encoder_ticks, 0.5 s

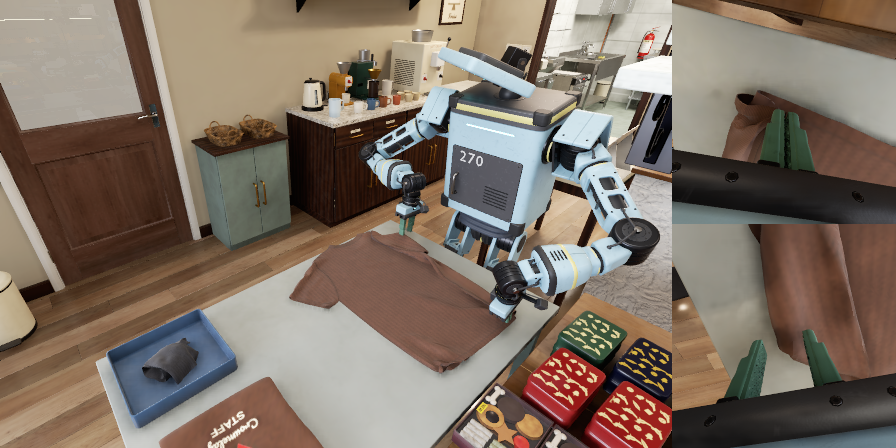R joints 41 50 -73 136 41 -93 -12, 237 -190 856, 7 0 -100, 100 0 7, 39. L joints 65 49 -82 90 83 -89 130, 365 310 836, -38 0 -93, 93 0 -38, 3. Torso joints 516. Base. Camera 1288 586 1649, -56 -65 -51, -76 65 0
2512,2618,1216,3593,2519,991,1913,39,2788,2608,1111,3068,2992,1032,3526,3,516,0,0,2048

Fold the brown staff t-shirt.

2488,2609,1195,3552,2472,1032,1902,39,2788,2608,1111,3068,2992,1031,3526,5,515,0,0,2048
